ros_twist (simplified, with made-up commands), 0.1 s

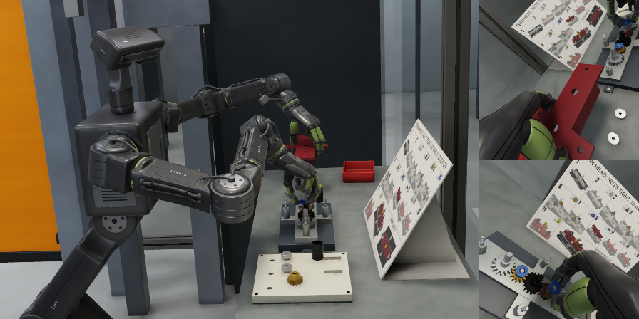R 478 -27 97, 0 1 -100, 100 0 0, 16, tips 15 32 124, 24 64 125, 6 61 125, -10 41 57, -21 41 52. L 488 317 132, -1 0 -100, -84 54 1, 62, tips 15 -10 124, 23 -92 125, 7 -83 125, -10 -43 56, -22 -42 51. Base. Camera 525 -1689 703, -12 95 -28, 99 10 -7

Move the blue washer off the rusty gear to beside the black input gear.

right_twist: {linear: {x: -0.124, y: 0.079, z: 0.027}, angular: {x: 0.00, y: 0.00, z: 0.00}}
right_gripper: {position: 0.001}
right_thumb: {thumb_x: 0.000, thumb_y: 0.000, thumb_z: 0.000}
right_index: {index_x: 0.000, index_y: 0.000, index_z: 0.000}
right_middle: {middle_x: 0.000, middle_y: 0.000, middle_z: 0.000}
right_ring: {ring_x: 0.000, ring_y: 0.000, ring_z: 0.000}
right_little: {little_x: 0.000, little_y: 0.000, little_z: 0.000}
left_twist: {linear: {x: 0.000, y: 0.000, z: 0.000}, angular: {x: 0.00, y: 0.00, z: 0.00}}
left_gripper: {position: 0.047}
left_thumb: {thumb_x: 0.000, thumb_y: 0.000, thumb_z: 0.000}
left_index: {index_x: 0.000, index_y: 0.000, index_z: 0.000}
left_middle: {middle_x: 0.000, middle_y: 0.000, middle_z: 0.000}
left_ring: {ring_x: 0.000, ring_y: 0.000, ring_z: 0.000}
left_little: {little_x: 0.000, little_y: 0.000, little_z: 0.000}
cmd_vel: {linear: {x: 0.000, y: 0.000}, angular: {z: 0.00}}
